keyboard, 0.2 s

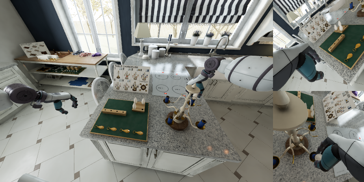R 454 473 520, 31 90 -30, -66 43 62, 26, tips 22 36 153, 30 82 154, 6 83 154. L -462 498 410, 0 100 0, -47 0 -89, 40, tips 22 -28 153, 30 -89 155, 6 -88 155. Base. Head 13 40. Camera 697, 0 64 77, 100 0 0

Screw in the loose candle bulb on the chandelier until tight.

R> f1 w1 e21 x15
